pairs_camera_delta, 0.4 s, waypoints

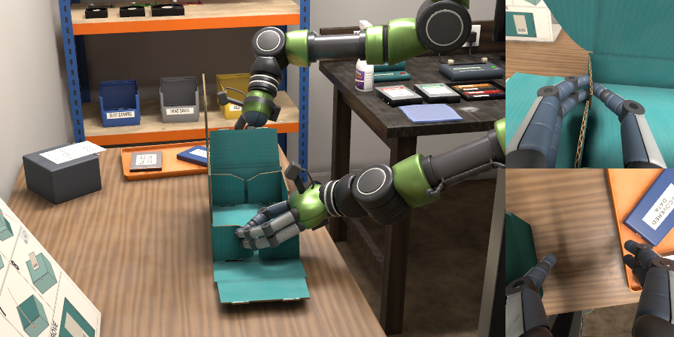R -29 -21 1472, -33 88 35, -8 -39 92, 100, tips 0 -60 146, 12 57 147, -12 58 147. L -10 109 1170, -91 42 4, -11 -34 93, 0, tips 0 9 145, 12 -7 147, -12 -6 147. Base. Camera 596, -2 -92 -38

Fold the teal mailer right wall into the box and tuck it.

R: position x=-18 y=+6 z=-34 rotation rx=-6.5 ry=-3.1 rz=+8.7 grip=-1 thumb thumb_x=+0 thumb_y=+1 thumb_z=+0 index index_x=+0 index_y=+0 index_z=+0 middle middle_x=+0 middle_y=+0 middle_z=+0 | L: position x=-2 y=+3 z=-1 rotation rx=-0.7 ry=-0.2 rz=+0.4 thumb thumb_x=+0 thumb_y=-21 thumb_z=-12 index index_x=+0 index_y=+16 index_z=-8 middle middle_x=+0 middle_y=+17 middle_z=-9 | base forward=+0 left=+0 turn_left=+0.0
